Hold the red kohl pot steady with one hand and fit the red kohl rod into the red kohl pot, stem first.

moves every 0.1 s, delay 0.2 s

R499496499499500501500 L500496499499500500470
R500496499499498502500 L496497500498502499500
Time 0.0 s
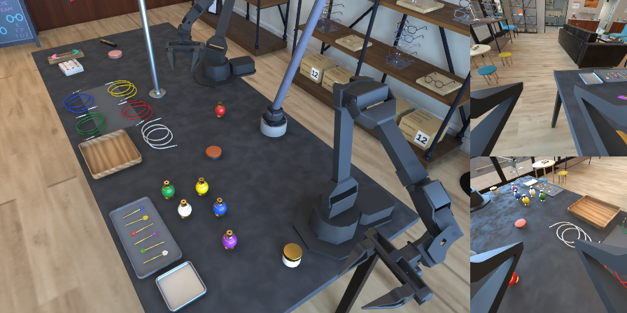C543 R452651532493558418400502509066 L553653324415540467462495592066

R502496499499496505500 L490498502496505497500
R504497499499491511500 L478500507493513494500
R506499500499485517500 L465502513490521490500
R509501500499479523500 L454504518486527487500
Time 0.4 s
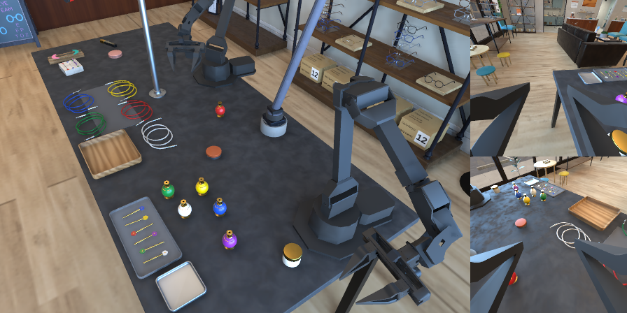C543 R452651532494557418400499507066 L551653324414541469465496593044

R511502501498476526500 L448504521483531485500
R511503501498475527500 L448503522480533485500
R511503501497475527500 L450502522479534486500
R511503500497475527500 L453500522477535487500
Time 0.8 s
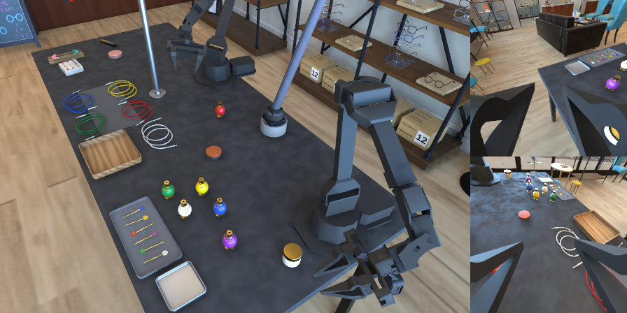C543 R455652531498556417405473484066 L538657330414550489493510599036

R511503500496475528500 L456498522476535489500
R511504499496475528500 L458498523476535490500
R512506499496475527500 L460498524476535492500
R512507499495476527500 L461498524475535493500
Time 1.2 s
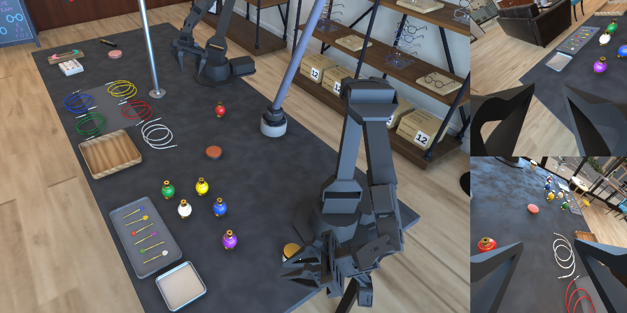C543 R459653532504554416427444460066 L524659338421561509532528591036

R511507498495476527500 L462498523475535495500
R512507498494476528500 L462498521475534496500
R513508498494475528500 L462498521475534497500
R514508498493475527500 L460499520476534498500
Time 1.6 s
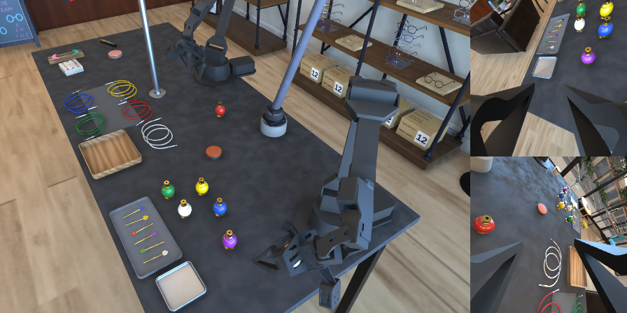C543 R462655531510552415462424448066 L512661346432570521564543564036

R514509499493475527500 L459500518476535499500
R514509498492476527500 L457500517476535500500
R513508497491476527500 L457501517476534501500
R513508497491477527500 L456500518476534502500
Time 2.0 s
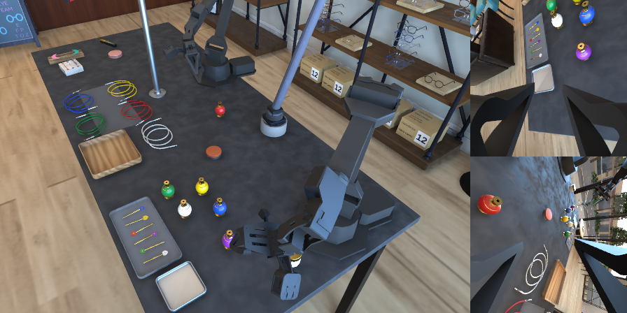C543 R466657531517551416503414449066 L501662352443578526582552524036

R513508497490477527500 L455500519476534503500
R513509498490477528500 L452500520476534504500
R514511499489477528500 L449500520476534505500
R514512499489477528500 L446500521476534506500
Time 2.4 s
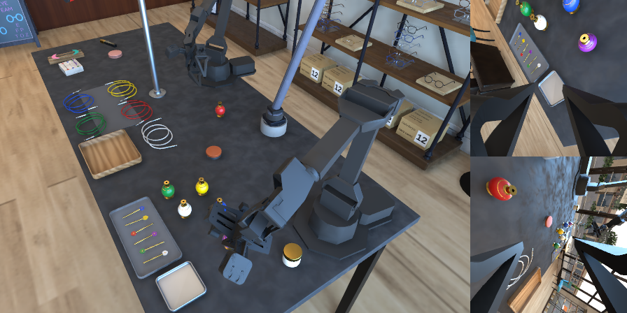C543 R469660530523549416543417464066 L489663358452584525582553479036

R515512499488478527500 L444499523476534506500
R514512499488478527500 L443500526476534507500
R514512499487479527500 L441502528477534507500
R513512499487479527500 L440505528477534508500
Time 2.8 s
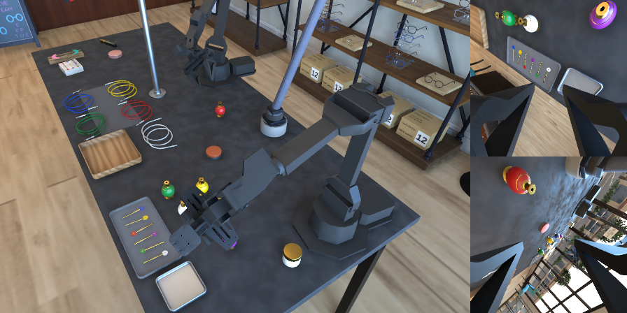C543 R473664530529547417575434489066 L473665365457588520565546439036

R513513499487479528500 L438507528476533508500
R513514499487479528500 L436510528476533509500
R513514499486479528500 L434512529476533510500
R513515500486480527500 L433517529477533509500
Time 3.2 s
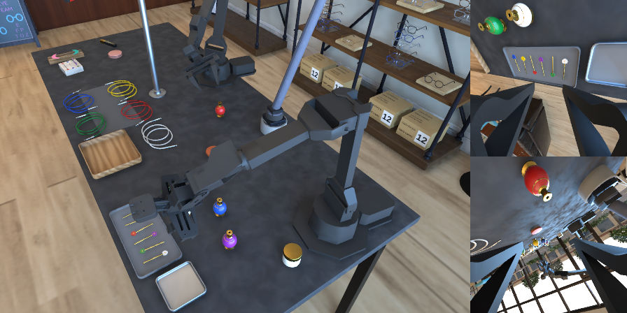C543 R477668530534545417591463517066 L456668373458590514535530411036

R513517501486480527500 L434522527477532509500
R511523503491483521500 L445530523481526506500
R509532505499487513500 L461537518487518502500
R507534506505492504500 L477536512493510499500
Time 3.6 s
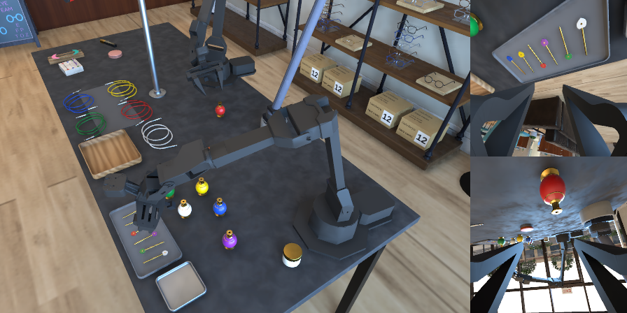C543 R480673530538544419591497541066 L437675381455589507499508400036

R506530505507496499500 L488529507497505498500
R505521504 L493516503
R503512502503499498500 L495505501499501500500
hold
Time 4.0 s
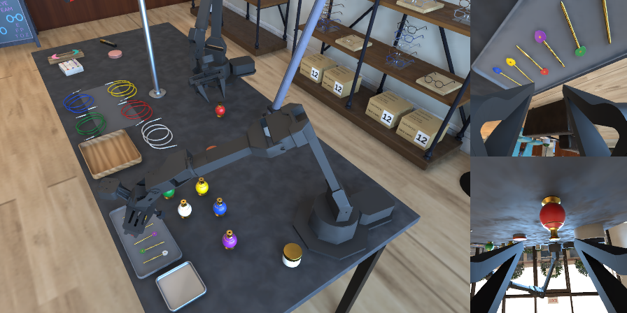C543 R482682531542550424587502549066 L431688385458591506488500401036

R502502500501500499500
R501500500
hold
hold
hold
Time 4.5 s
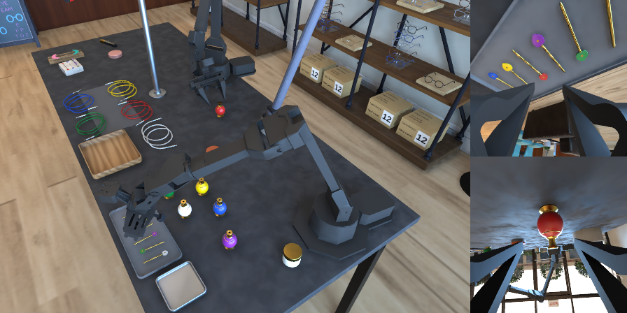C543 R483684532543551425587500550066 L431691385459591505487500401036

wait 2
R503503497 L491495506499499503490
R506507494499500500500 L487499510498498503500
R508512490 L484502512498497503500
R509515487 L484503511498497504500
R509516486 L486503507498498503500
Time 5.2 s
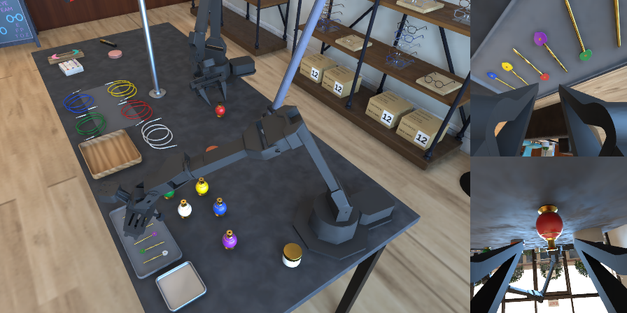C543 R484685531543551425587501550066 L430692386459591504489499401026

R508514485499501500500 L489502504
R506511486 L491500502
R504508489 L493499501
hold
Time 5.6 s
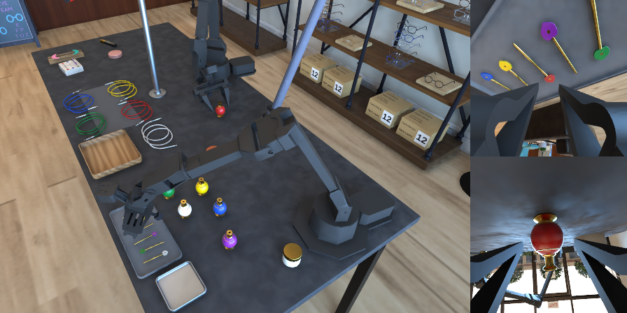C543 R486691528542551425587501550066 L428695388459591501491497400026

R501501494
hold
hold
hold
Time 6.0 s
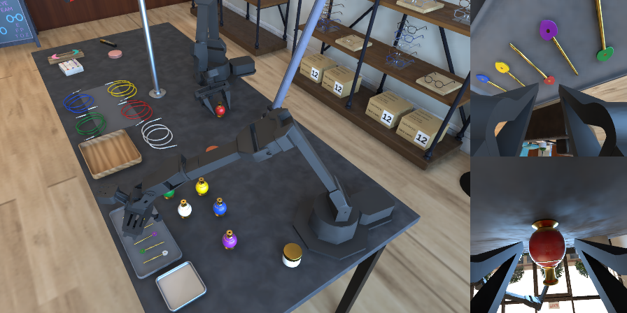C543 R487693526542551425587500549066 L428696388459591501491497400026

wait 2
R501496497499499500486 L496498501
R502497499 L496503501
hold
L498502502500500501500
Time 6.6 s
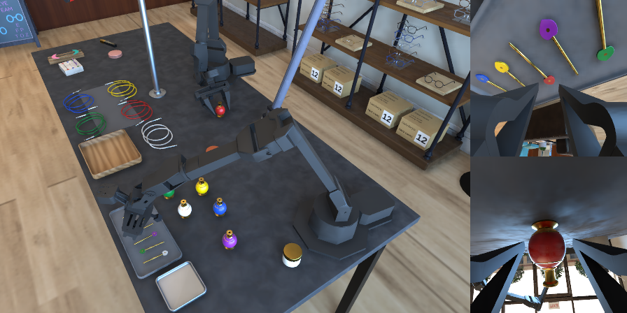C543 R487693526542551425587500549057 L427697388458591501491497400026

hold
hold
hold
hold
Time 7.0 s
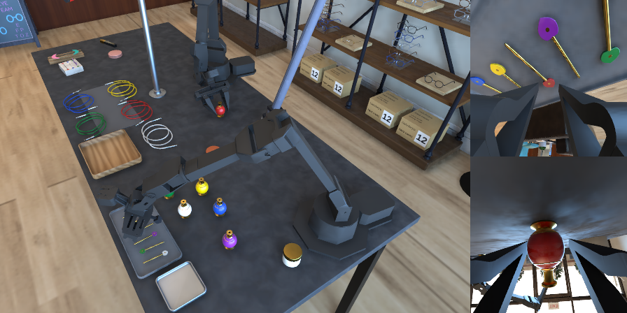C543 R488693526542551425587500550052 L427698388458591501491497400026

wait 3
L495482502500500504500
L493470502500500506500
L493467500
L495468498500499505500
L497479498500499503500
L499491498500499501500
L499493498500500500500
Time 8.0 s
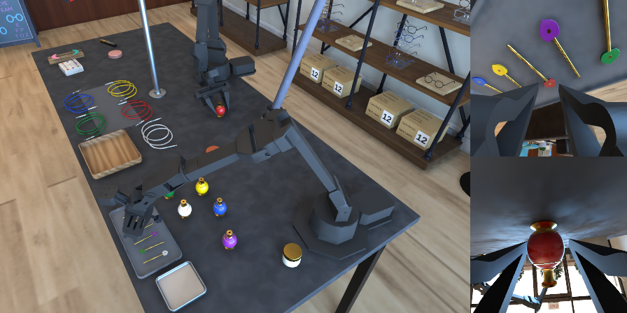C543 R488693527542551426587500550052 L427698388459591501491497400026

L498494498
hold
hold
hold
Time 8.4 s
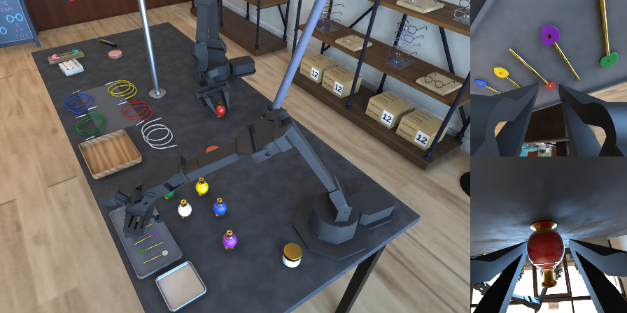C543 R488693527542551426587500550052 L428698388460592501491497400026

hold
hold
R498496496 L494494498500499503500
R496496494499500500481 L493495497500499503485
R495496494
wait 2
R497497495498501500493 L495495499500500503495
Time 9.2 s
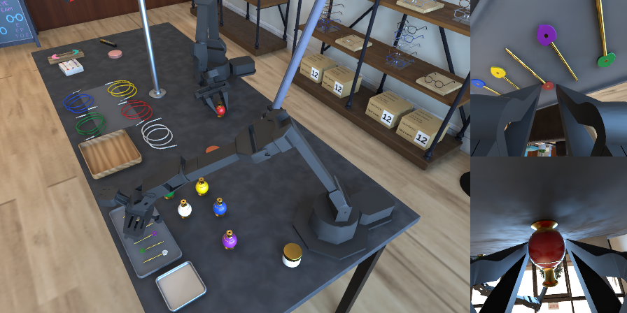C543 R487693526543551426587500550039 L428698388460591501492497400015

hold
R498497496
R498497496499500500504
hold
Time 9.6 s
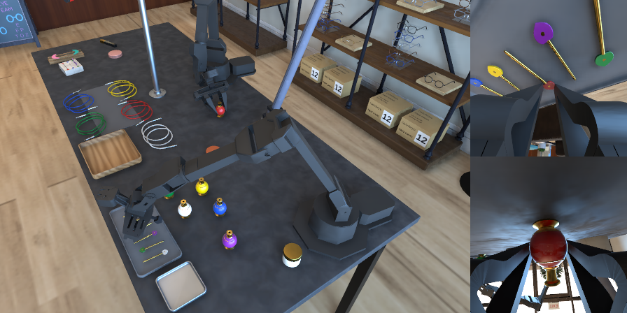C543 R487693526542551425587500549036 L427698388459591501492497400014

hold
hold
hold
R498495496498501500490 L496487499500500503500
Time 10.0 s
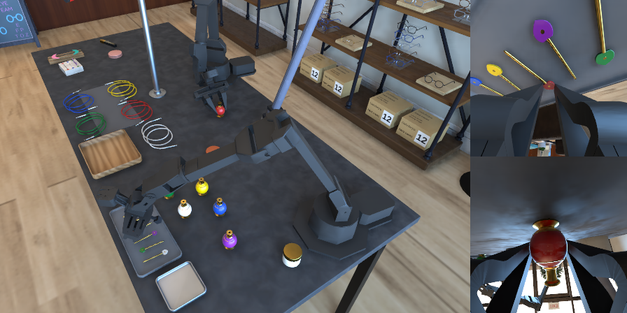C543 R487693526543551426587500550036 L427698388458591501492497400014

R498493496 L495476499499501505500
R498489497 L493458503497504509500
R498484497 L494440509495510513500
R498478496498499501500 L500433519491519514500
R497473495 L509438529487528513500
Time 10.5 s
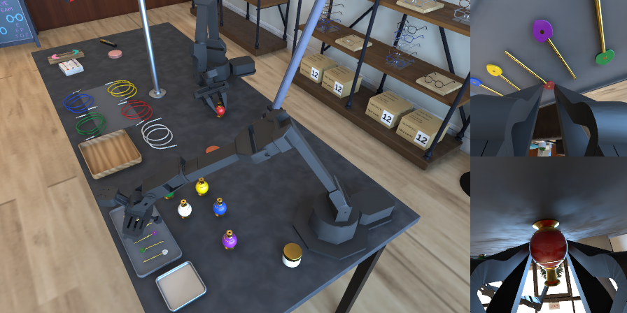C543 R487693526543552426587499549036 L427698388458591501491497400014

R496470493496498502500 L518452536484533512500
R495468492496497502500 L523461539482536511500
R493468491496497502500 L523465541482536513500
R491469490496496502500 L522465543482536515500
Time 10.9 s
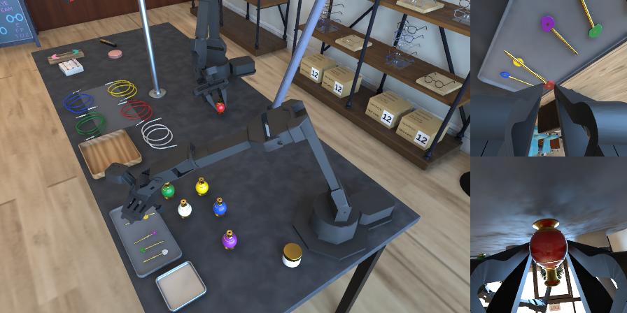C543 R487689526544552427586497550036 L430687394451587502467484407014

R490470489496496502500 L523462549484535519500
R489471488496495502500 L523459556486533523500
R489471487496494501500 L520451563492528530500
R488472487496494501500 L514443568498523536500
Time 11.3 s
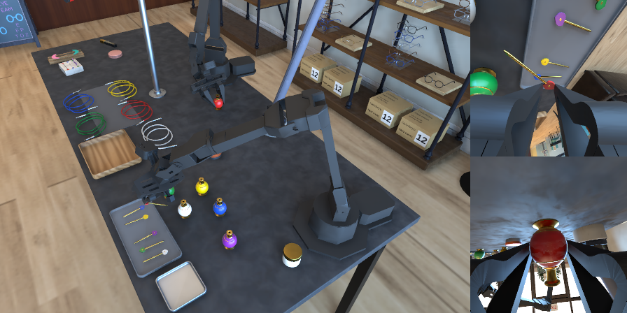C543 R485683525546553429585497553036 L438683407445583506436463432014

R488473486496494501500 L508432565505517540500
R488475486496494501500 L504423561510514542500
R487476485496495501500 L503416560513513542500
R486479485497495501500 L501413556515512542500
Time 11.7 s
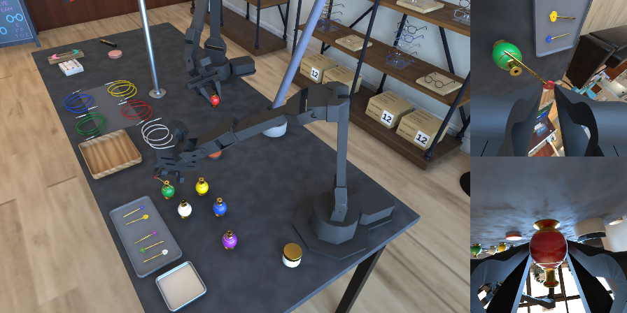C543 R482677522551552432581497558036 L443673425425564519436439453014

R485482485498495501500 L504413558517514541500
R484484485499496500500 L508414559519516539500
R484485485499496500500 L513419562521520535500
R484486485 L516427566522524532500
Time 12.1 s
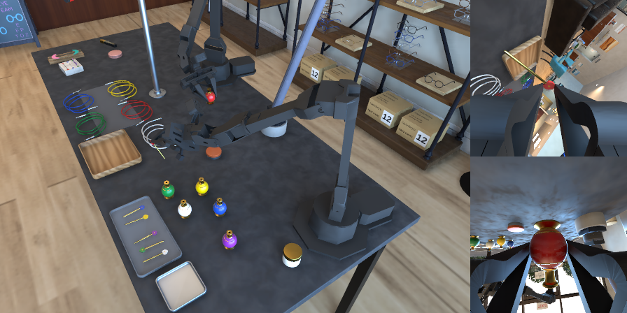C543 R479672518554552434578500563036 L442653443410526536458423451014

R484487485499498500500 L518438569521529527500
R485489485499498500500 L520448569519532523500
R487490486 L525457568517536518500
R489492488 L529466566514538514500
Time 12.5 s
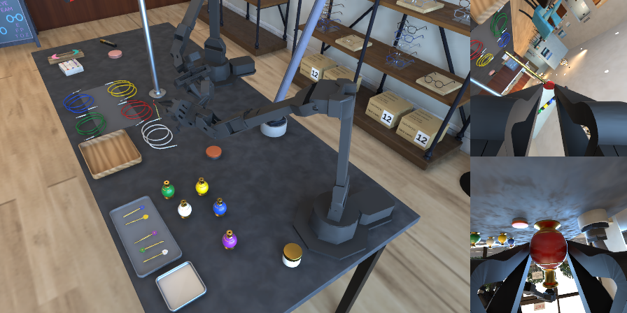C543 R474669514556552436575499566036 L446632462419486557472424441014

R492493490 L532478563511540509500
R494493492 L533488559507541506500
R495494494 L532501553502542502500
L530512547498542500500
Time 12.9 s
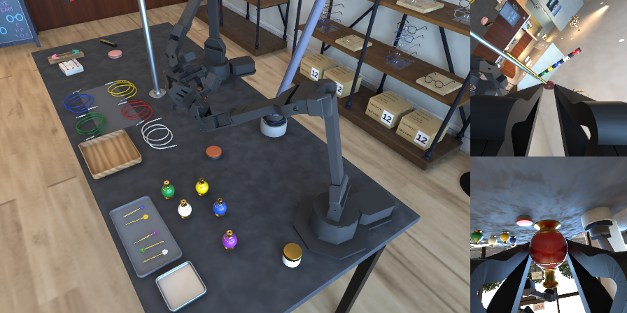C543 R471667511557552436575499567036 L454622483449465579459429442014

L529523540493540497500
L527531535490537496500
L523533533491529497500
L517531533494519499500
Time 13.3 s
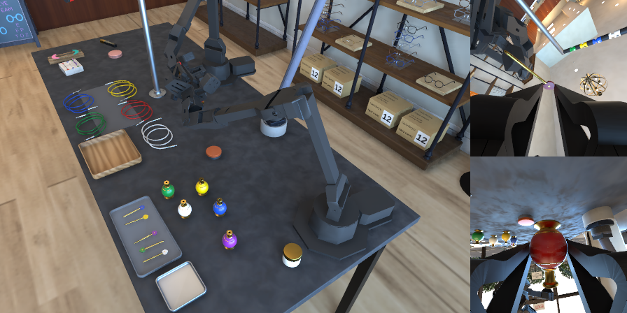C543 R470667511557552437575499567036 L463626498488466593436431466014

L512523529497511500500
L509514522
L506504514
hold
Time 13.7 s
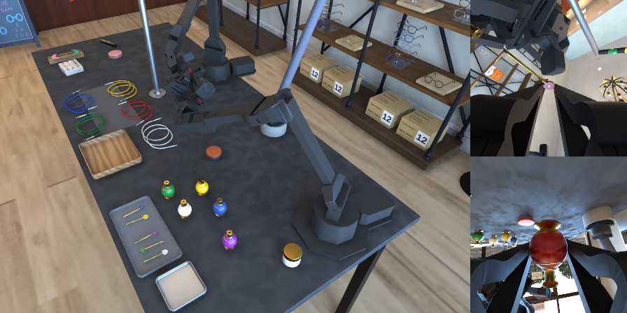C543 R470667511557552437575499567036 L468639508510475596428432490014

hold
hold
L500490501
hold
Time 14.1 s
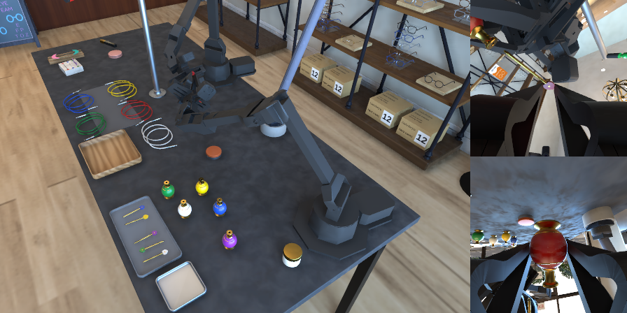C543 R470667511557552437575499567036 L469642511512475596427432492014

hold
L503492506
L506494511
L509495516
L510495518
L508494514502500502500
hold
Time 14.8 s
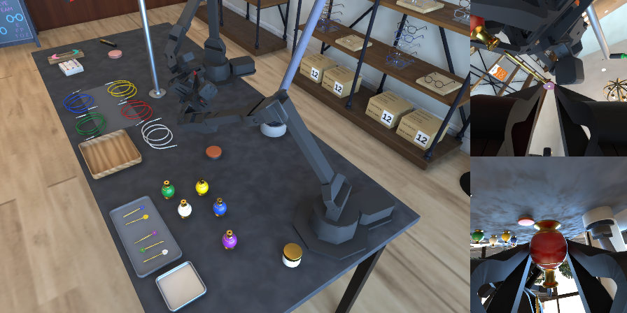C543 R470667511557552437575499567036 L471643514512476596427432492014

L501491504
hold
hold
hold
hold
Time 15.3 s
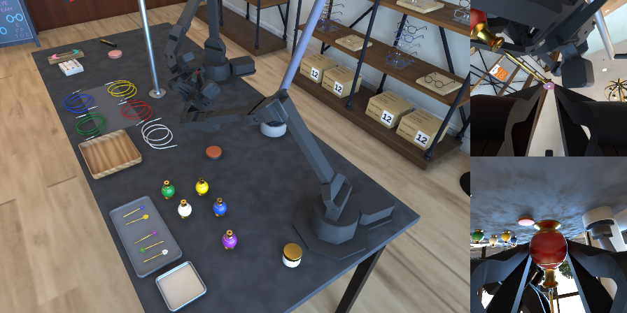C543 R470667511557552437575499567036 L473644516513476596427432492014

hold
L500491501
L501492501
L501495502502500501500
L502498502
L502502502
L502503501
L502501501
L502499501501501500500
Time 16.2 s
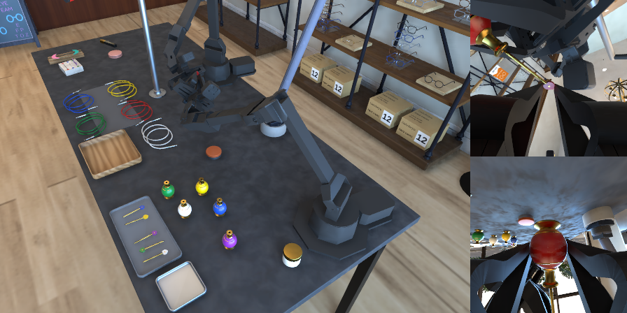C543 R470667511557552437575499567036 L473645517512475596428432492014

hold
hold
hold
L502493500
